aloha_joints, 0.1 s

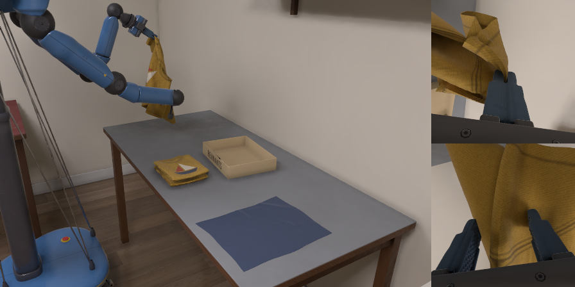R joints -6 40 36 75 -72 -99, 671 54 1003, 14 94 -32, -99 15 0, 60. L joints -13 37 122 -9 -103 -83, 650 113 1327, 83 -5 -56, 56 2 83, 3. Torso joints 774. Base. Camera -100 -1728 1553, 48 79 -38, 86 -52 1
[-0.235, 0.641, 2.131, -0.149, -1.799, -1.453, 0.03, -0.107, 0.702, 0.631, 1.305, -1.258, -1.724, 0.64, 0.774, 0.000, 0.000, 0.000]

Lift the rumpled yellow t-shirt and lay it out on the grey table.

[-0.235, 0.641, 2.132, -0.149, -1.798, -1.454, 0.00, -0.107, 0.702, 0.629, 1.306, -1.257, -1.726, 0.22, 0.774, 0.000, 0.000, 0.000]
